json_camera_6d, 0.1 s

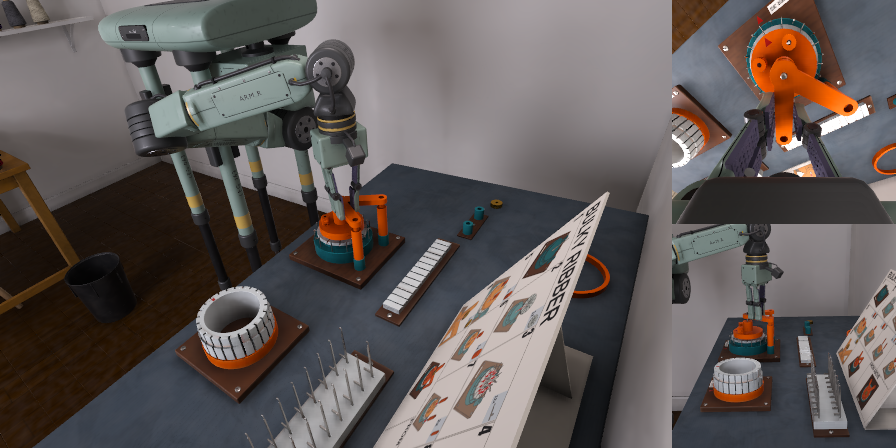R 19 -37 734, 11 82 55, 93 -28 24, 21. Base. Camera 516, -11 -82 -55
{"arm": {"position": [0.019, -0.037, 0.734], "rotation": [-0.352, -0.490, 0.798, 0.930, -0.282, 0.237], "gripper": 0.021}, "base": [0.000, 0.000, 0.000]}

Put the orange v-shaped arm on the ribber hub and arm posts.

{"arm": {"position": [0.019, -0.033, 0.737], "rotation": [-0.352, -0.490, 0.798, 0.930, -0.282, 0.237], "gripper": 0.009}, "base": [0.000, 0.000, 0.000]}
